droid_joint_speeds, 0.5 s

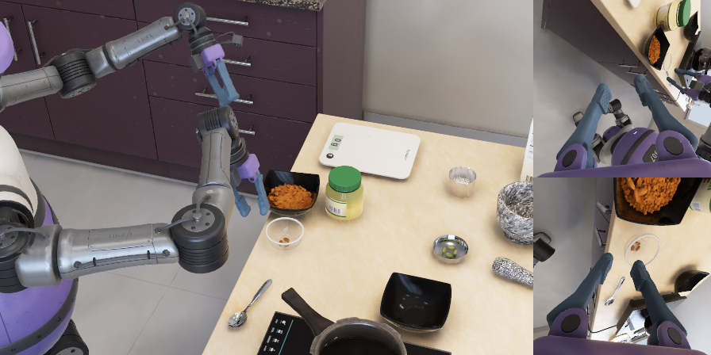R joints 91 25 -90 90 -107 100 18, 555 -163 91, 20 -28 -94, 67 -66 35, 30. L joints 68 26 -38 61 -93 90 35, 649 172 140, 11 -68 -73, 12 -72 69, 38. Torso joints 140. Camera 25 -1398 1326, 31 69 -65, 90 -44 -4

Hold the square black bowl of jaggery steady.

[-0.05, 0.53, 0.01, 0.04, 0.48, 0.08, -0.15, 0.70, -0.02, -0.34, -0.18, -0.06, -0.15, -0.26, 0.16, 0.62, 0.009]
